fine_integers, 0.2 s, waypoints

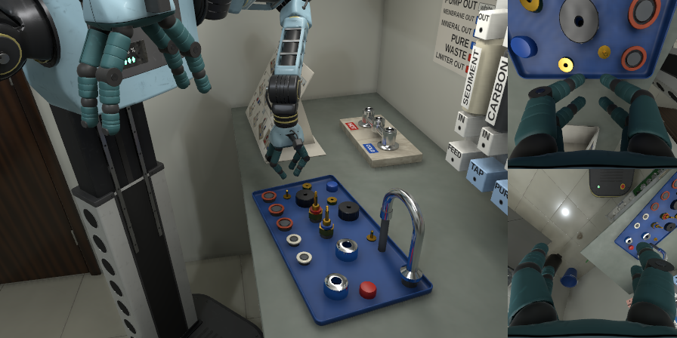R 366 -187 444, 0 0 -100, 0 100 0, 112, tips 19 -66 131, 19 66 131, -19 66 131, -19 -66 131. L 223 288 60, 0 0 -100, -60 -80 0, 19, tips 19 17 131, 19 -17 131, -19 -17 131, -19 17 131. Base. Camera 717 -435 586, -56 66 -51, 79 61 -7
36578,-18735,44445,8,-31401,-5,11170,1856,-6585,13116,1857,6570,13121,-1857,6570,13121,-1857,-6570,13121,22310,28771,6004,29774,-10014,37,1858,1857,1741,13073,1857,-1737,13060,-1857,-1737,13060,-1857,1743,13058,0,0,0

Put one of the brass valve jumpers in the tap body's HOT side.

36588,-18722,44449,7,-31394,-11,11170,1856,-6583,13116,1857,6567,13123,-1857,6567,13123,-1857,-6567,13123,22557,27813,6958,27869,-14102,369,1895,1857,1767,13080,1857,-1786,13074,-1857,-1786,13074,-1857,1792,13071,-14,17,2
